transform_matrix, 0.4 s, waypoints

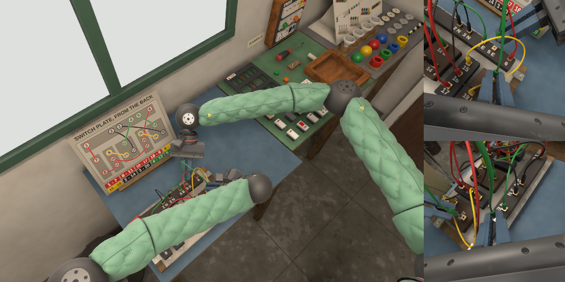R 759 23 94, -50 50 -71, 71 71 0, 7. L 674 -12 94, 64 30 -71, 42 -91 0, 7. Base. Camera 394 246 1028, 38 -35 -86, -66 -75 2
right matrix: -0.500 0.707 -0.500 0.759 0.501 0.707 0.499 0.023 0.706 -0.001 -0.708 0.094; gripper: 0.007
left matrix: 0.641 0.420 0.643 0.674 0.296 -0.908 0.298 -0.012 0.708 -0.001 -0.706 0.094; gripper: 0.007
base: 0.000 0.000 0.000

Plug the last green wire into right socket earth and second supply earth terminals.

right matrix: -0.500 0.706 -0.502 0.759 0.500 0.708 0.498 0.023 0.707 -0.002 -0.707 0.084; gripper: 0.000
left matrix: 0.641 0.419 0.643 0.673 0.295 -0.908 0.298 -0.012 0.708 -0.001 -0.706 0.084; gripper: 0.000
